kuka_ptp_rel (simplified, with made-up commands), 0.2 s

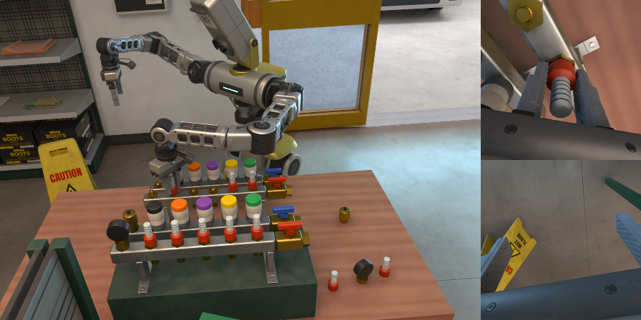R joints 17 103 1 108 -72 103 -121, 320 -440 1098, 0 0 -100, 65 76 0, 110. L joints 91 24 -87 82 -89 94 152, 498 91 985, 0 0 -100, 100 6 0, 28. Torso joints 413. Base. Camera 1109 989 1759, -61 -58 -54, -67 74 -5

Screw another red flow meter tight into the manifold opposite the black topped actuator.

L: PTP_REL {A1 -0.13, A2 -0.08, A3 0.18, A4 -0.08, A5 -0.13, A6 0.22, A7 -22.62}
L: GRIP(0.4)
